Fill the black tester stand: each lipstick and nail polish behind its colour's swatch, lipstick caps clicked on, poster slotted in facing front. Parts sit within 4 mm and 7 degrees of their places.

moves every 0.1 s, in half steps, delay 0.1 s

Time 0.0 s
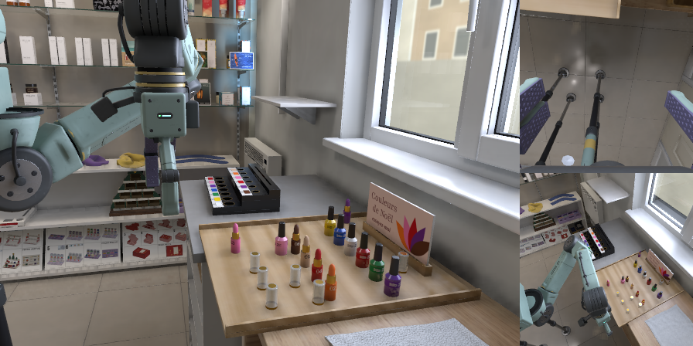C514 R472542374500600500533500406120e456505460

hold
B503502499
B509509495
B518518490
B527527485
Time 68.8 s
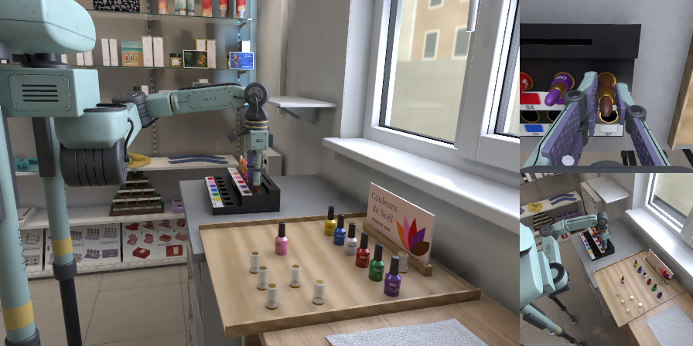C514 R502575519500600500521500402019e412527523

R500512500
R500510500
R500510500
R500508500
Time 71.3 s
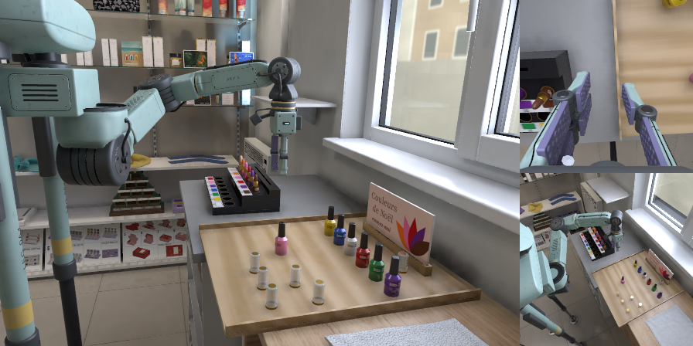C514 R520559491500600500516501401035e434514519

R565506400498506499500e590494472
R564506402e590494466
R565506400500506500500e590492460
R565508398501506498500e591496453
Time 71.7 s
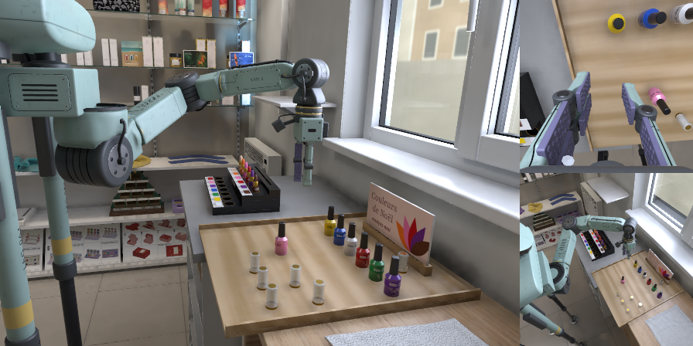C514 R534560471499600500513500401035e453513514

R565506398499506497500e588498448
R563506399498506499500e586498441
R564506402500506500500e585500434
R565510400501506498500e582504429
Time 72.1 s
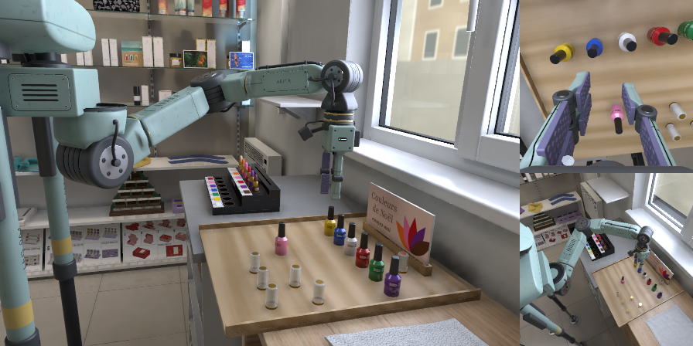C514 R548561450499600500508500400035e472512503

R558520412e569510437
R546532429499504497500e553518451
R531540454e534520470
R514538477
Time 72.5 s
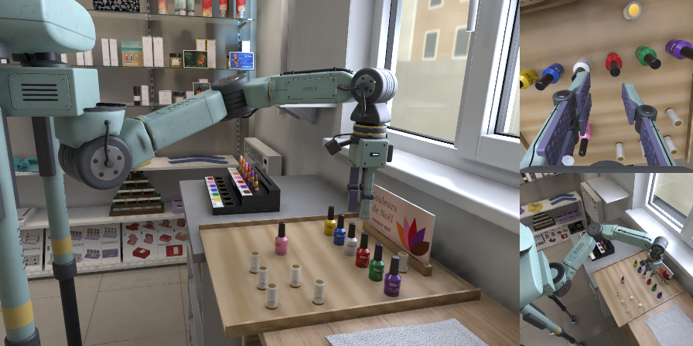C514 R559567432499600500504500400035e489515488

R504526495
R500512500
hold
hold
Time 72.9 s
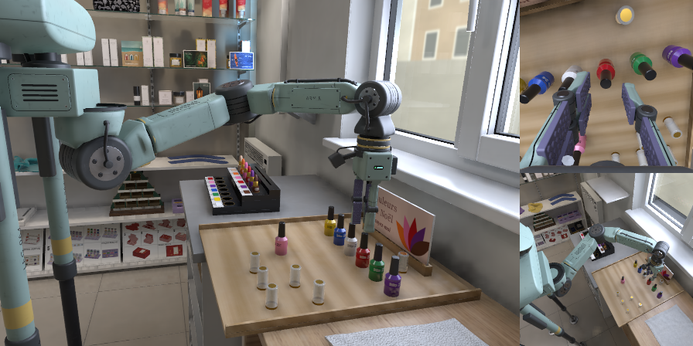C514 R560571432500600500505500400035e489516488

hold
R501514503
R502530501
R502542501
R500542500
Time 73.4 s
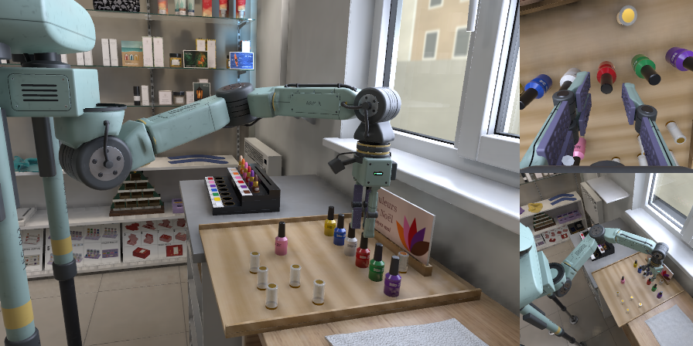C514 R560576432500600500505500400035e490519489

R500536500
R500524500
R500512500
R500504500
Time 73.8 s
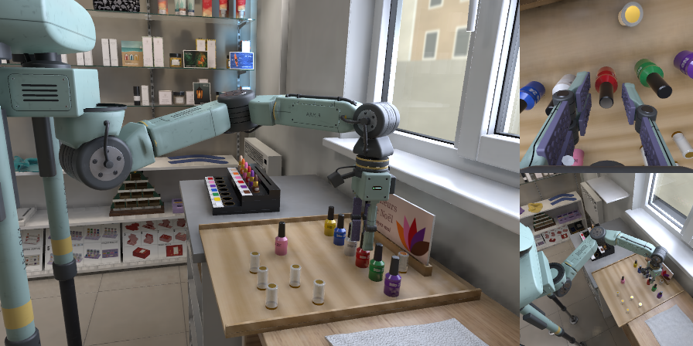C514 R560581432500600500504500400035e490522489

hold
hold
R500500500500500500474
hold
hold
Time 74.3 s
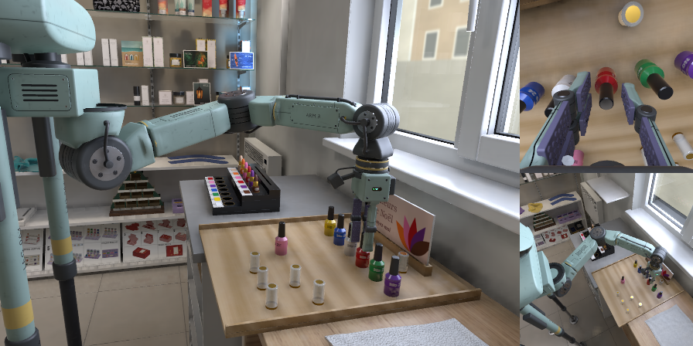C514 R560581432500600500505500400029e490522490

hold
hold
hold
hold
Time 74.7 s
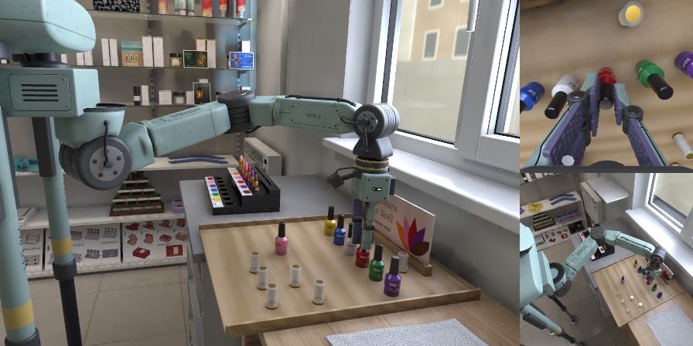C514 R560581432500600500505500400014e490522490

hold
R500490500e499488497
R500472500e498480495
R499446502e496472494
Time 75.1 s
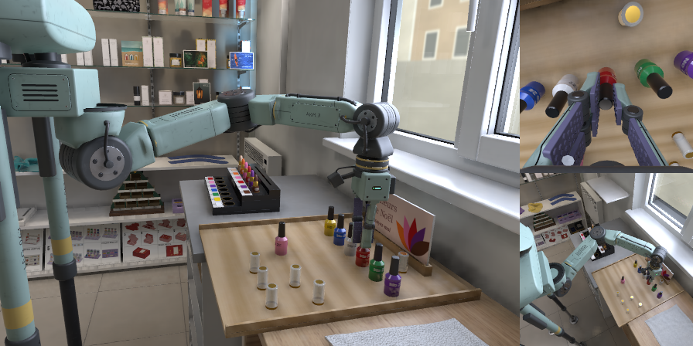C514 R560579432500600500505500400014e490520489

R495422507e491464495
R488406521e480454503
R478400539e468452514
R465410558500498500500
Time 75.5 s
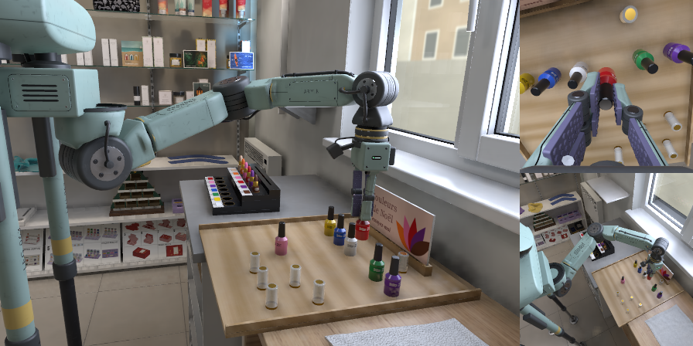C514 R558564435500600500505500400014e488514489

R455428575
R448448588501498503500
R442462598501496503500e425484556
R439476602e419490556
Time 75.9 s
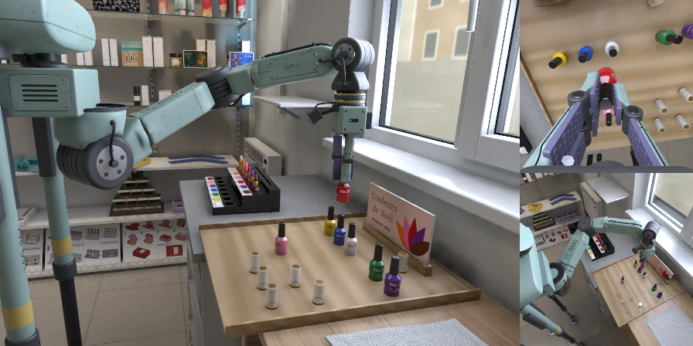C514 R547549453501600500507500400014e472507500

R438488603499496502500e415498555
R441496602e416506551
R441500602501496503500
R439504602502496501500
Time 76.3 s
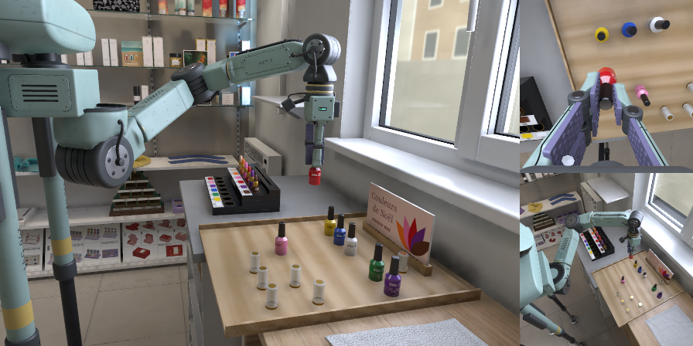C514 R535547474500600500509500400014e455508511

R438506603e415516538
R441504602499496502500e417514530
R439504602499496502500e421516525
R440506600e425518520
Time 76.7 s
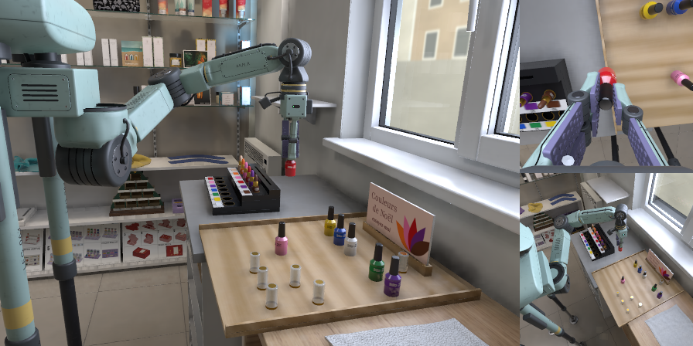C514 R521548495500600499512499401014e437511518

R442506600502498501500e426518517
R440504604502496501500e432516512
R438504603502496501500e429496503
R439506602500496500500e427486496
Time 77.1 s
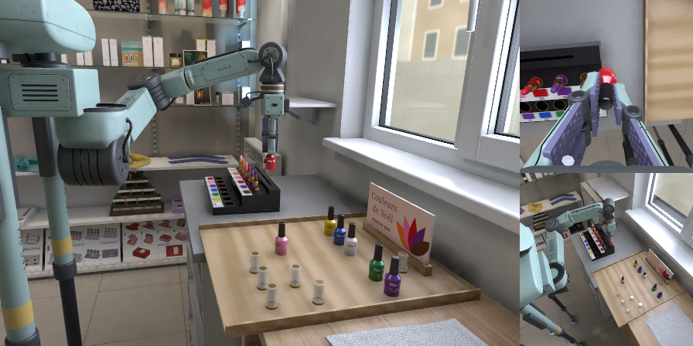C514 R509549516500600500514500401014e422514520

R439504602500496500500e438492495
R439504602502496501500e449506499
R439504602502496501500e458512500
R442504600e465508498
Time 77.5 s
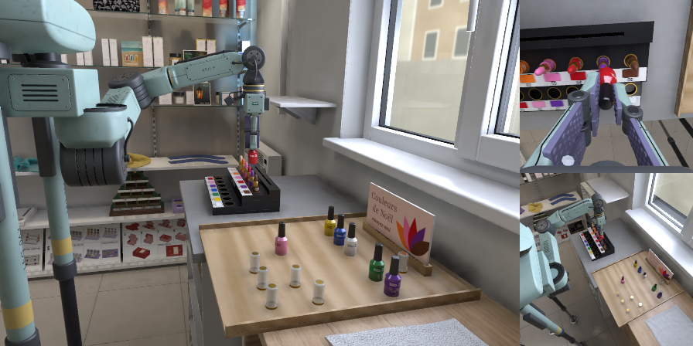C514 R496550537500600500516500401014e410514519

R441504602502496501500
R441506602
R439510602502496501500e482514502
R439514602e489512502
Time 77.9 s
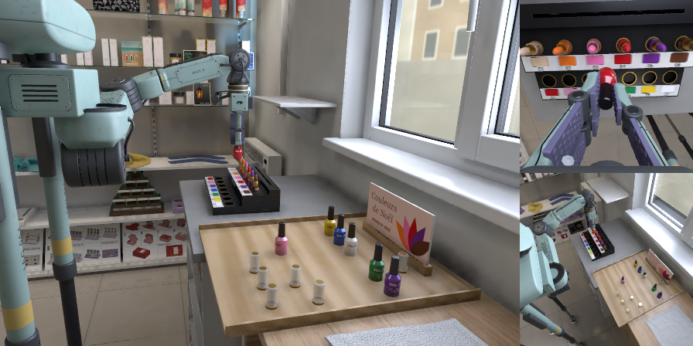C514 R483552557500600500518500402014e405517519

R442522600502496501500e493510502
R446540593e498520506
R451558585502498501500e499530508
R462570565502498501500e495534507
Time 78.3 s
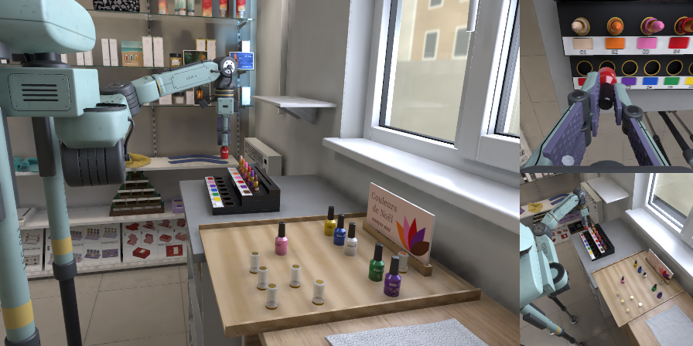C514 R471559577500600499520499402014e405521520

R477576543e492536506
R488568521e490534505
R495552507e490526503
R499532502
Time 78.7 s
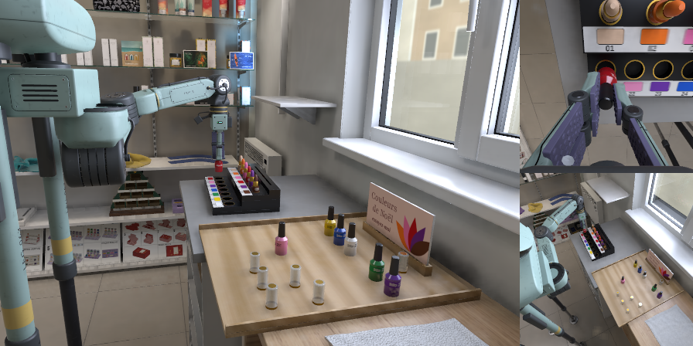C514 R467573583500600500521500402014e403528521

hold
hold
hold
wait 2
R502504501
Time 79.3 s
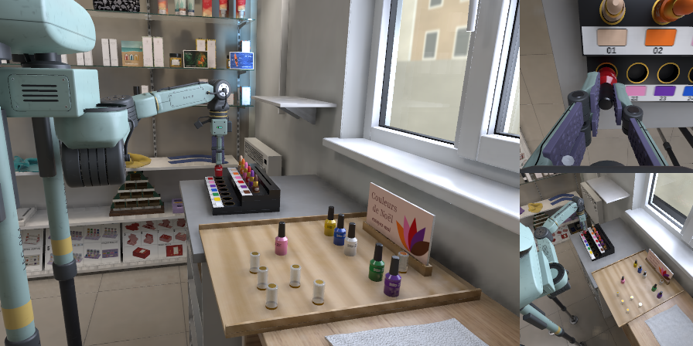C514 R467575583500600500521500402014e403529521

R502508501
R500510500
R500510500
R500510500
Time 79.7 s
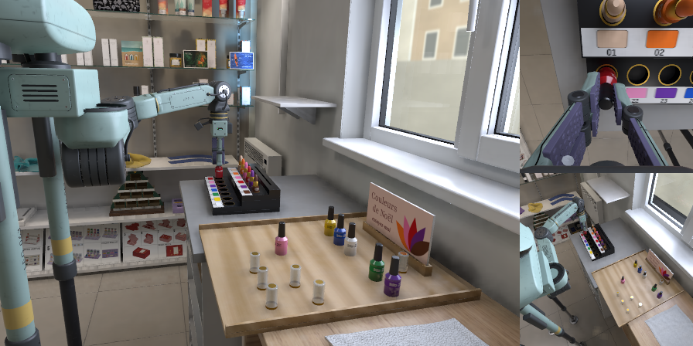C514 R468576583500600500521500402014e403530522

R500510500
R500510500
R500510500
R500512500
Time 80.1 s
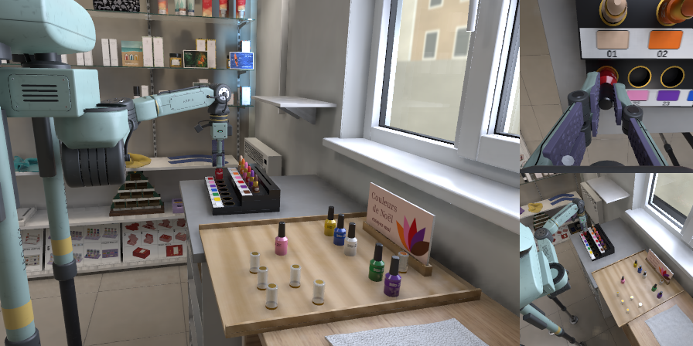C514 R468578583500600500521500402014e402531522

R500510500
R498508499
R500506500
R500504500
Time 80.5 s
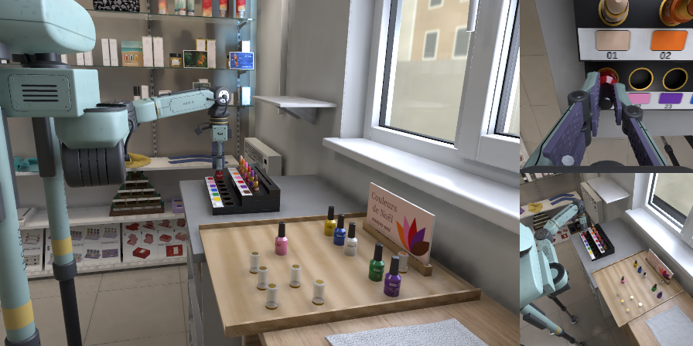C514 R467580583500600500521500402014e402532522

hold
hold
R500500500498500499521
hold
hold
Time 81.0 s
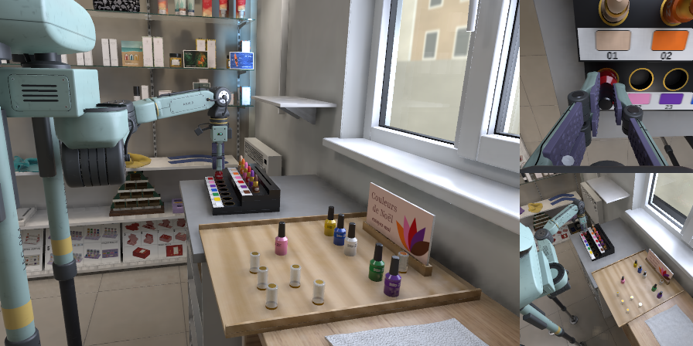C514 R467580583500600500521500402014e402532522

hold
hold
hold
hold
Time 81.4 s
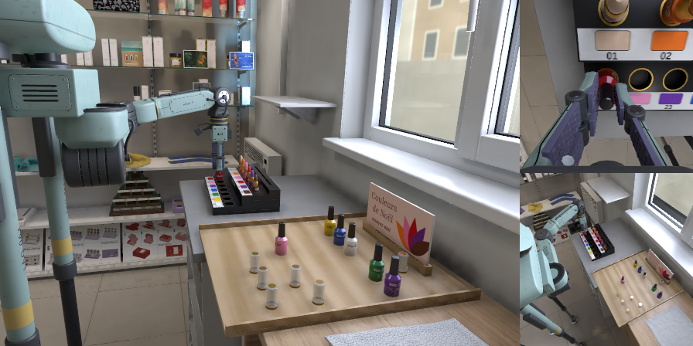C514 R468580583500600500521500402025e402532522

hold
hold
hold
R500492500
R500476500
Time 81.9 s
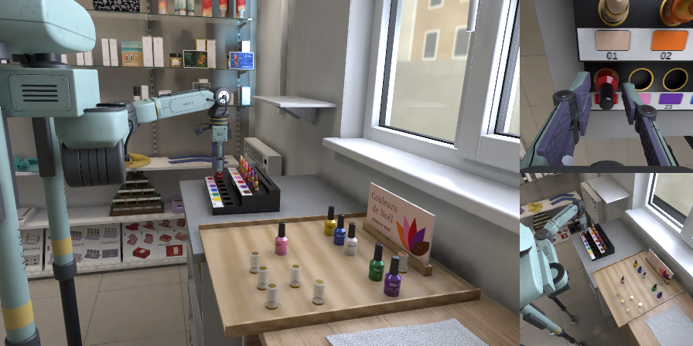C514 R468580583500600500521500402035e402532522

R501452496
R503428491e505456493
R512424466
R523442434
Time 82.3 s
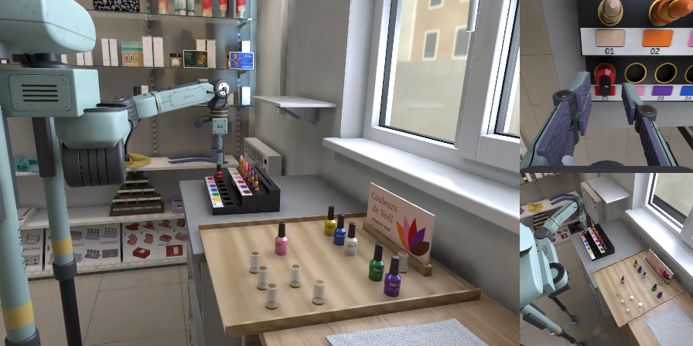C514 R468569582500600500521500402035e403525521

R532466409500500500500
R536484396e474488491
R536496392e473474486
R536500392e483468488
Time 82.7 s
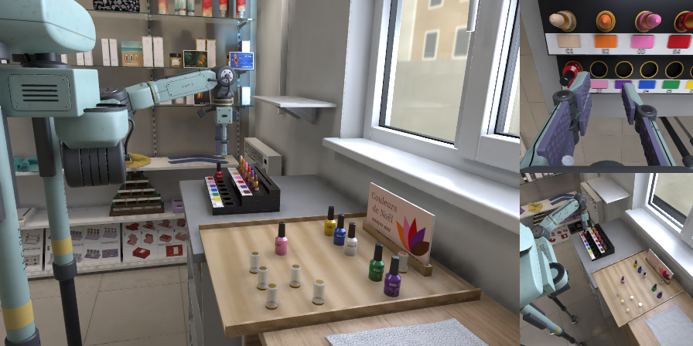C514 R475563563500600501521501402035e398521519

R536500392e491472490
R538502391e499484496
R538502391e505488498
R538500392e513490500
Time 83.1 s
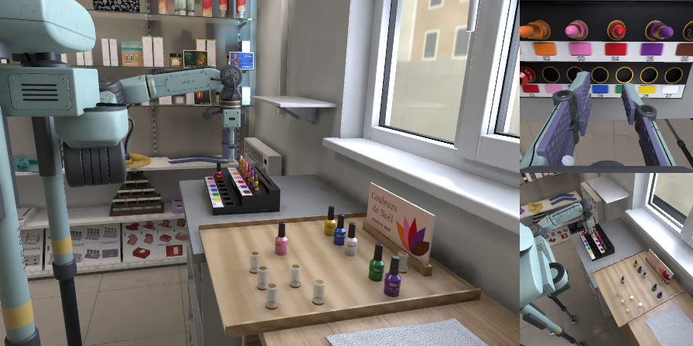C514 R482563543500600501521501402035e396517517

R538498391e519486500
R538500391e527488503
R538500392e535498508
R538500392
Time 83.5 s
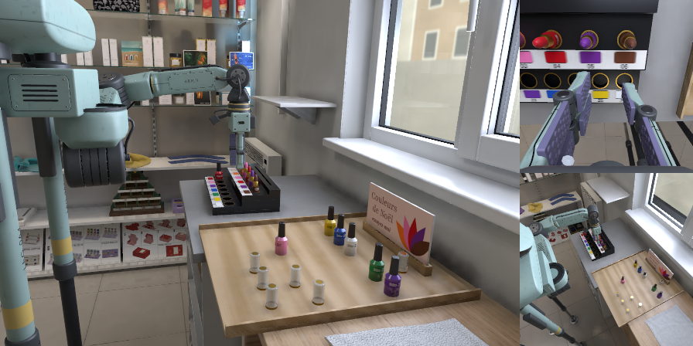C514 R490563521500600501521501402035e400514517

R537502394
R537500394
R538500391e562478498
R538500392e566472493
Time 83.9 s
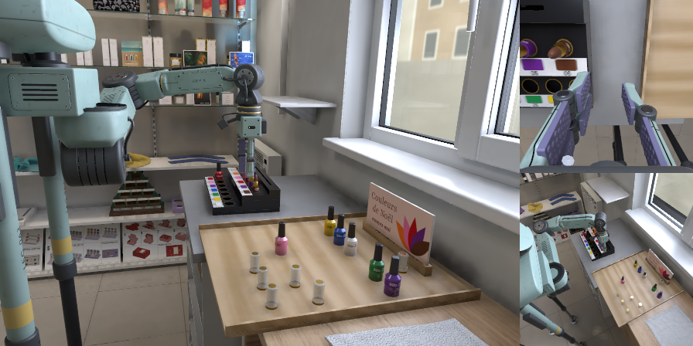C514 R499563496500600501521501402035e414511519

R537500394e575488497
R536500392
R536500392e591506496
R537498394e598512492
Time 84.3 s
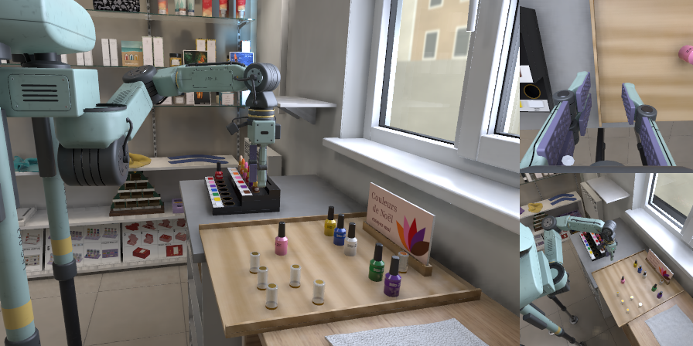C514 R506563474500600500521501402035e430509518

R537500394
R537506394
R532516408e593516476
R526528426e578532483
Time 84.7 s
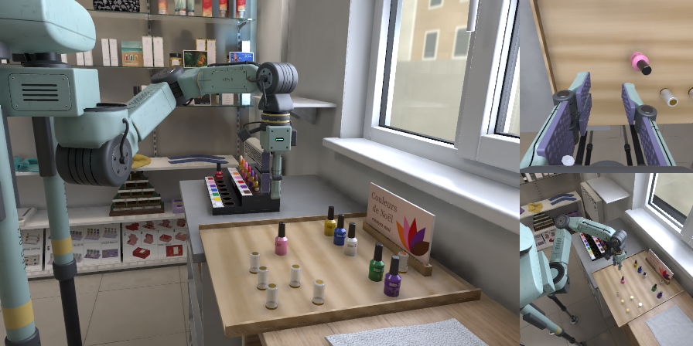C514 R514563453500600501521501402035e451510513

R517536453
R508534477
R502524494
hold
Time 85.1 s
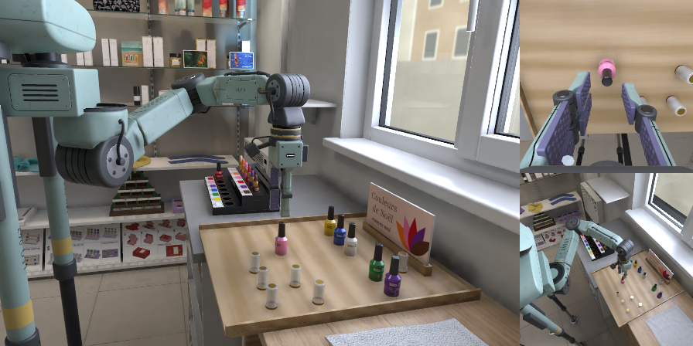C514 R517569444500600500521500402035e458514512

hold
hold
hold
R500516500
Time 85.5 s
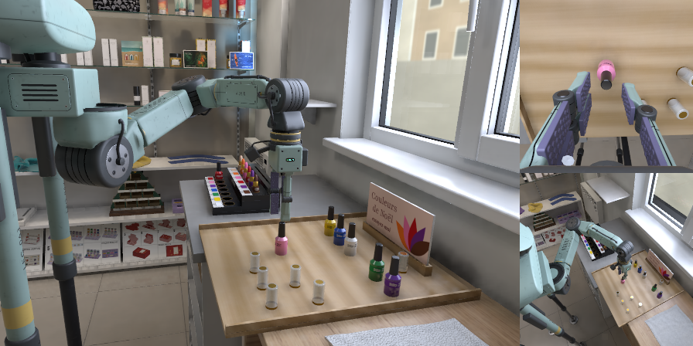C514 R517571444500600500521500402035e458515512

R500530500
R500542500
R502542501
R500534500
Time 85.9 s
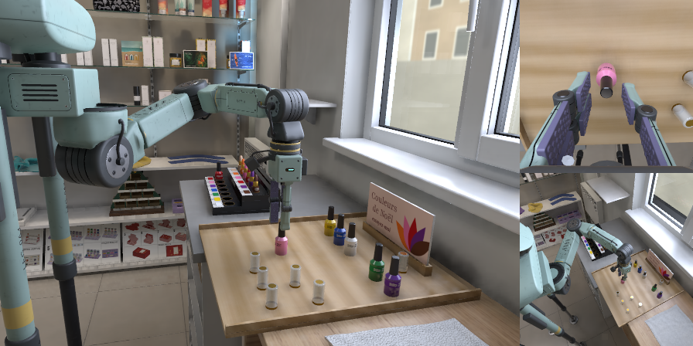C514 R517577444500600500521500402035e458517513

R500524500
hold
R500504500
hold
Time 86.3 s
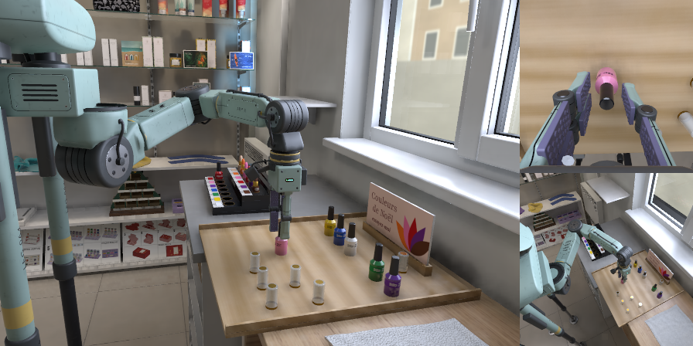C514 R518581444500600500521500402035e459520513

hold
R500500500500500500474
hold
hold
hold
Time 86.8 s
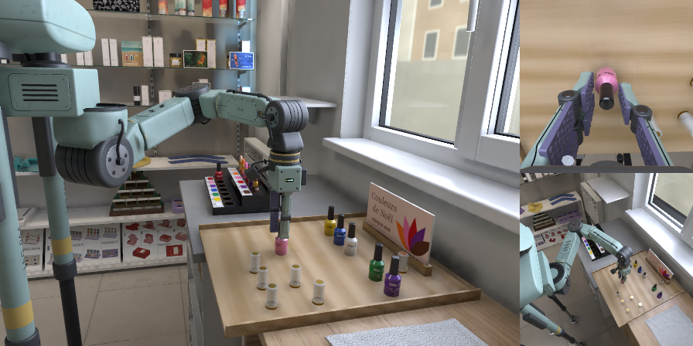C514 R517581444500600500521500402020e459520513

hold
hold
hold
hold
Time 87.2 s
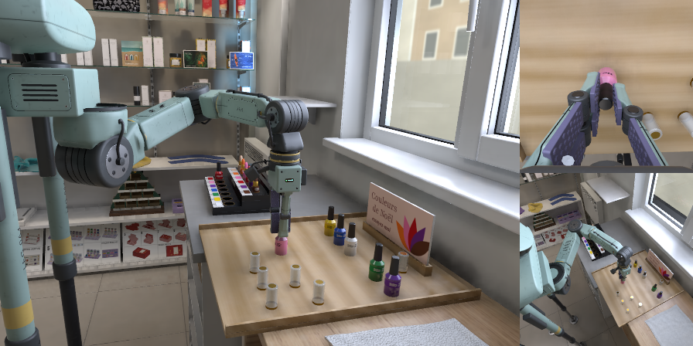C514 R517581444500600500521500402014e459520513

R500490500
R500474500e494482498
R499452504e488472498
R495430513e482468498
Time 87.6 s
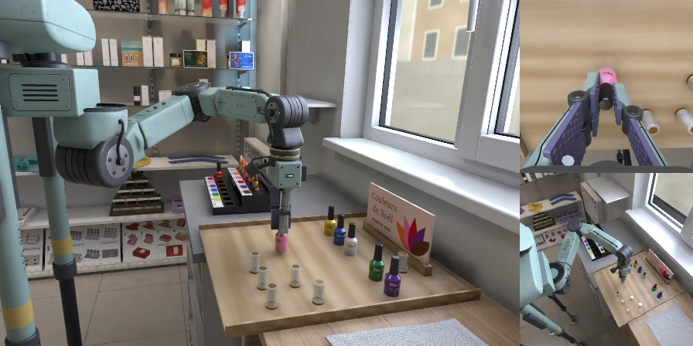C514 R517576444500600500521500402014e458517513

R487422536e464472506
R478430564e438484519
R469452589e418498528
R464474602
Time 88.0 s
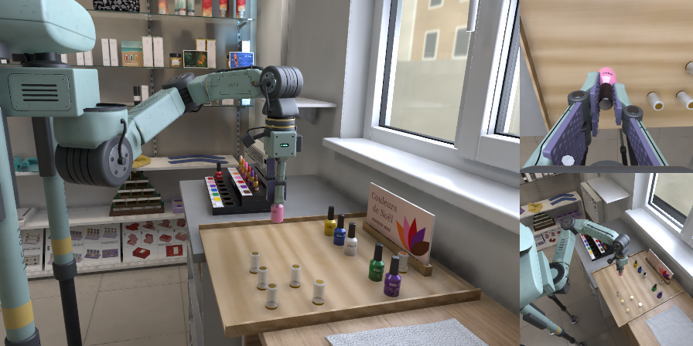C514 R513563456501600500521499402014e446514516

R462490608
R460500609
R462504608e412518516
R462504609e403492504
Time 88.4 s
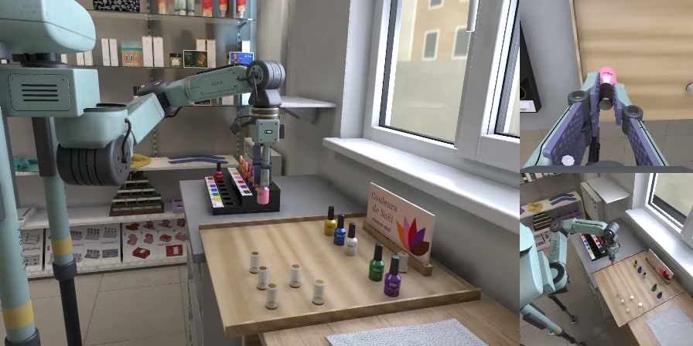C514 R505562478500600499521499402014e427519521

R460504607e410488498
R460504607e422504498
R462504608e434520500
R462504609e435502492
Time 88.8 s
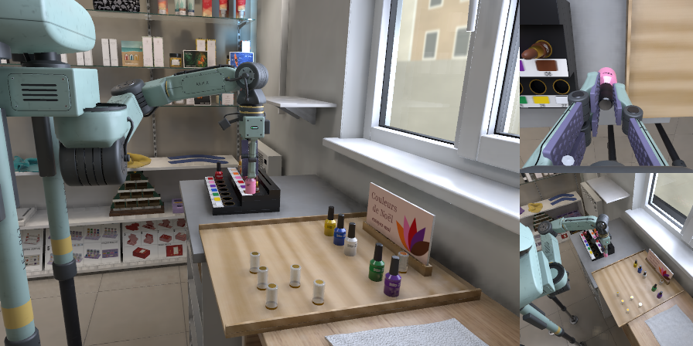C514 R497562500500600499521499402014e410520521

R462504608e441484486
R462504608e449494488
R462504608e460506492
R462504609
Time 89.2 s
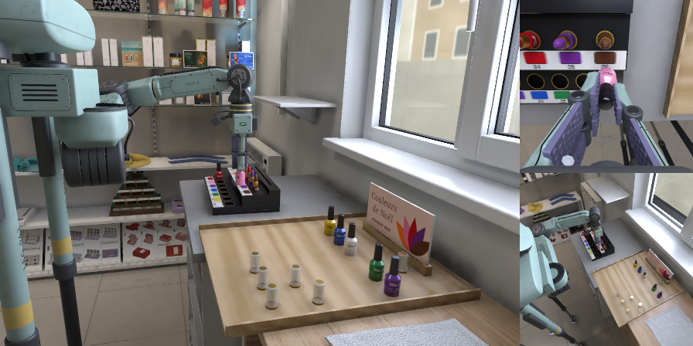C514 R488563522500600499521499402014e400520519

R462504609
R462504608e482512498
R462504608e488506498
R462502609e496506501
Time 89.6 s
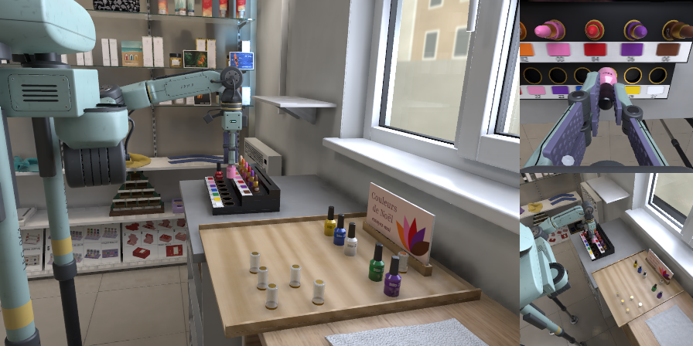C514 R480564545500600499521499402014e396522518

R462506608e501510503
R464510604e511510506
R468522592e511514506
R477538570e507516505
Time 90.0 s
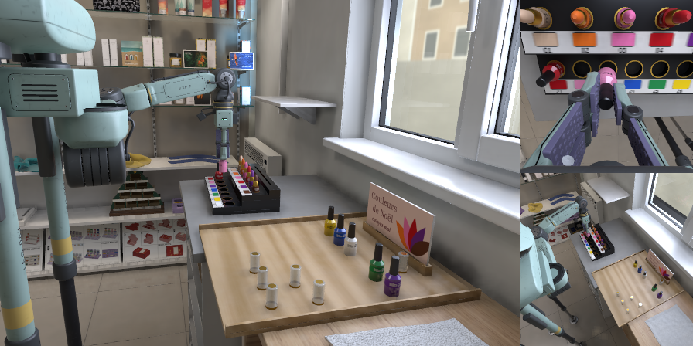C514 R472566566500600499521499402014e397525519

R487546542e504522506
R496540518e501520504
R501526503
hold
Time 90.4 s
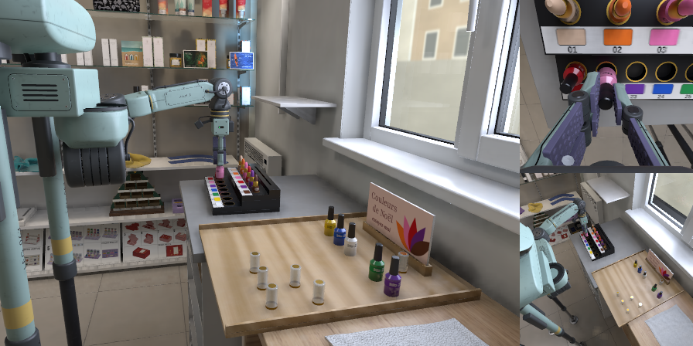C514 R470574571500600500521500402014e397529520

hold
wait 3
R500504500
R500508500
R500510500
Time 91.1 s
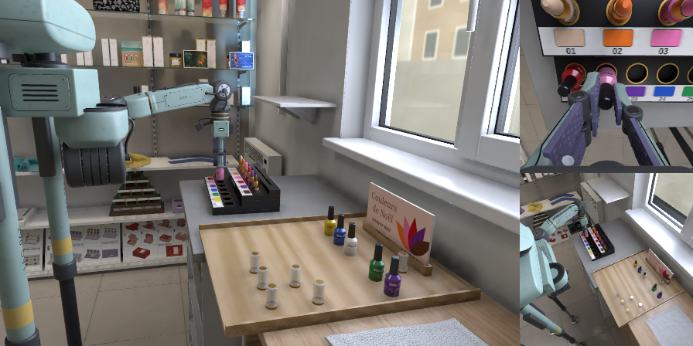C514 R470575571500600500521500402014e397529520

R500510500
R500510500
R500510500
R501510498
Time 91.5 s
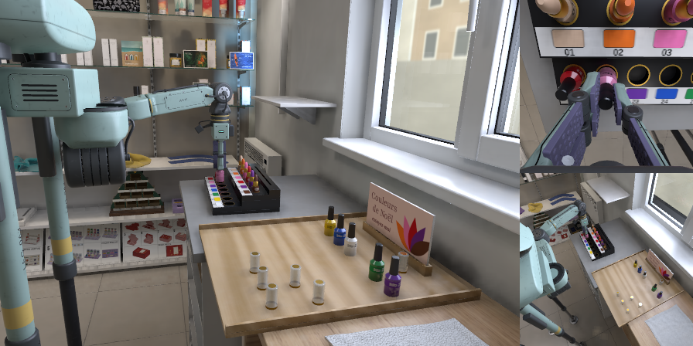C514 R470577571500600500521500402014e397530520

R501510498
R500510500
R500510500500498500500
R500508500
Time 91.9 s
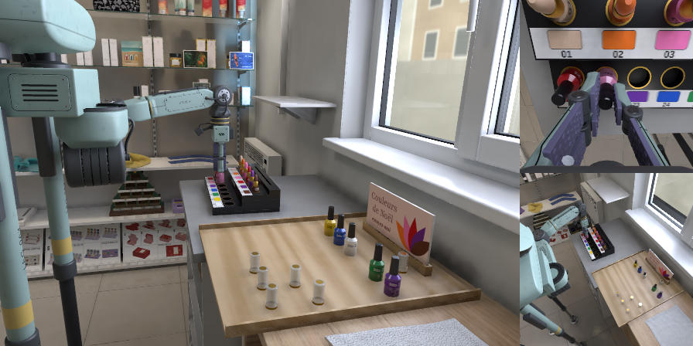C514 R470579571500600500521500402014e397532520

R500506500
R500504500
hold
hold
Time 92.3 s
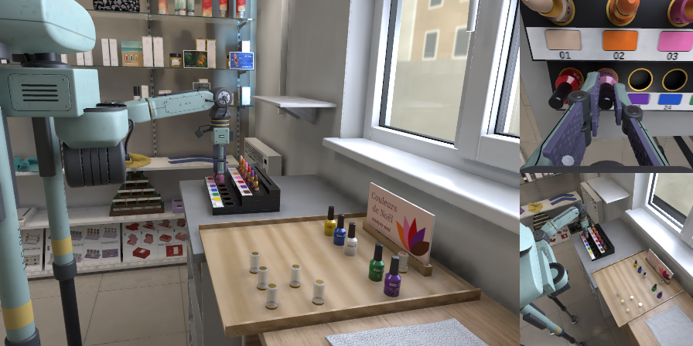C514 R470580571500600500522500402014e396532520

R500500500500500500521
hold
hold
hold
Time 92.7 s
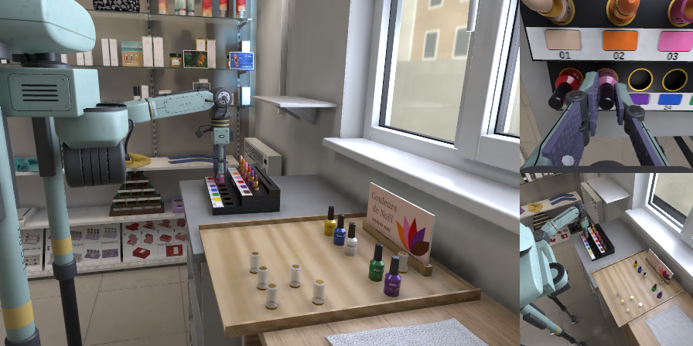C514 R470580571500600500522500402024e396532520

hold
hold
R500498500
R500482500
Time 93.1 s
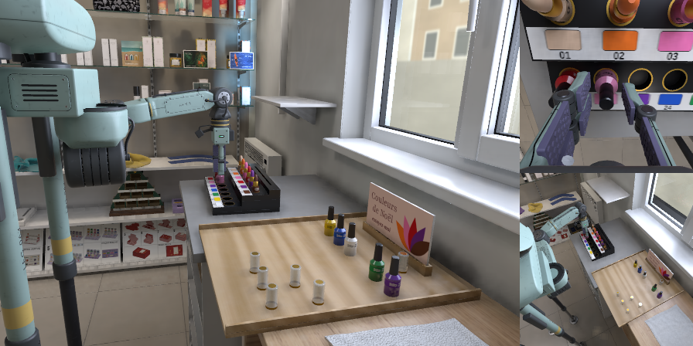C514 R470580571500600500522500402035e396532520

R500462500
R505436493e508464496
R512422479e510454495
R531434447e508462494
